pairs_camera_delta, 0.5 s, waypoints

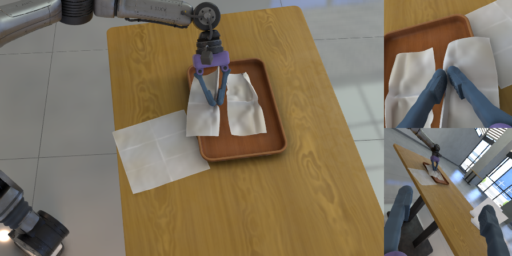R -398 360 657, 62 -63 47, 74 25 -63, 100. L 60 -70 1178, 13 97 20, -99 15 -9, 2. Camera 1769, 0 -53 -85

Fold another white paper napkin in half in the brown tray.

L: position x=+35 y=+12 z=+16 rotation rx=-0.3 ry=-0.8 rz=-1.4 grip=+3
